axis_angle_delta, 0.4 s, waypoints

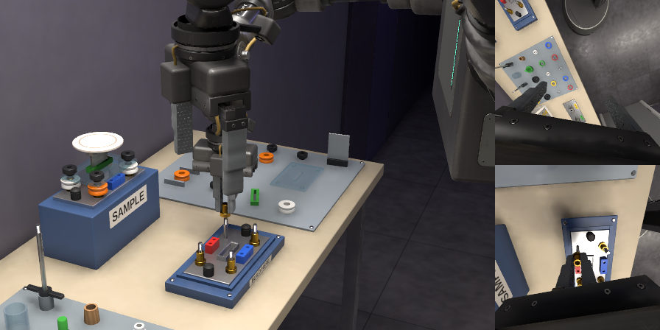R 488 -136 91, 0 0 -100, -100 10 0, 13. L 420 360 400, 0 0 -100, -61 79 0, 110. Camera 267 1093 728, 13 -90 -41, -99 -15 1

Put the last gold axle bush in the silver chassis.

right position: -0.1 0.0 -0.5; rotation: -0.21 -0.96 -0.17 0.3; gripper: 0.7
left position: 0.0 -0.1 0.0
